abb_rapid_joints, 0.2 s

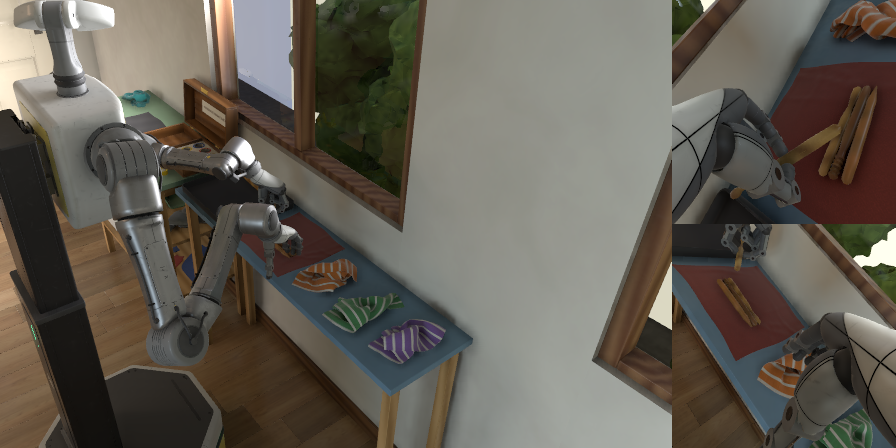R joints -9 34 -15 142 27 -82 11, 416 -264 132, 0 0 -100, 90 43 0, 104, tips 9 -10 133, 25 112 135, 6 113 135, -11 113 131. L joints 32 28 -54 105 26 -64 27, 587 30 71, -1 0 -100, -76 65 0, 1, tips 18 -39 122, 19 -65 123, 7 -48 70, -11 -45 62. Torso joints 812. Base. Camera -284 -1373 1137, 52 65 -56, 79 -61 3
T_ROB_R: MoveAbsJ [-9.3,34.1,-15.4,142.5,26.6,-81.6,11.4], vmax, fine, tool0;
T_ROB_R: g_MoveTo 103.7;
T_ROB_R: Set_thumb [8.7,-10.1,133.0];
T_ROB_R: Set_index [24.9,112.3,134.9];
T_ROB_R: Set_middle [6.5,112.7,135.3];
T_ROB_R: Set_ring [-11.4,113.2,131.3];
T_ROB_L: MoveAbsJ [31.7,27.9,-54.0,105.3,26.3,-64.2,27.4], vmax, fine, tool0;
T_ROB_L: g_MoveTo 1.1;
T_ROB_L: Set_thumb [17.8,-39.0,121.9];
T_ROB_L: Set_index [19.0,-64.7,122.8];
T_ROB_L: Set_middle [6.6,-47.9,69.6];
T_ROB_L: Set_ring [-10.8,-44.7,62.2];
Set_torso [812.5];
Set_base [0.0,0.0,0.0];

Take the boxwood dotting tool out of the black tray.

T_ROB_R: Set_thumb [8.8,-9.9,133.1];
T_ROB_R: Set_index [24.9,112.2,134.9];
T_ROB_R: Set_middle [6.5,112.7,135.4];
T_ROB_R: Set_ring [-11.4,113.0,131.4];
T_ROB_L: MoveAbsJ [30.0,23.2,-54.1,104.8,17.4,-69.4,35.4], vmax, fine, tool0;
T_ROB_L: g_MoveTo 0.4;
T_ROB_L: Set_thumb [17.6,-42.3,120.8];
T_ROB_L: Set_index [19.5,-61.3,121.5];
T_ROB_L: Set_middle [6.6,-47.9,69.5];
T_ROB_L: Set_ring [-10.8,-44.5,63.0];
